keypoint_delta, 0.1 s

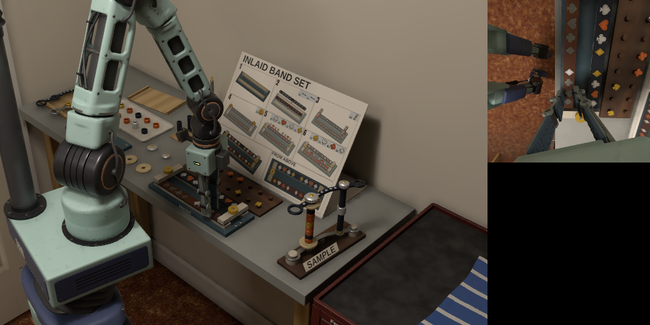R -84 1045 1358, 1 100 1, 45 -1 89, 23. Base. Camera 1093, 0 56 83, 100 0 0

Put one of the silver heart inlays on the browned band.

R500499500496501492504500508 B500500500
